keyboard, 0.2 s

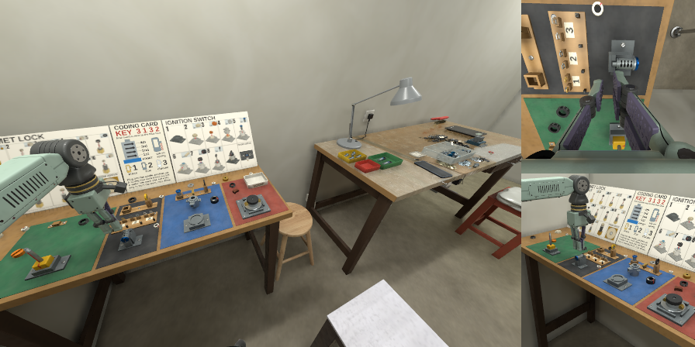R -463 438 359, 1 100 -1, 38 -1 -92, 14. Base. Camera 515, 0 56 83, 100 0 0

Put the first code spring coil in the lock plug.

> a31 f12 w15
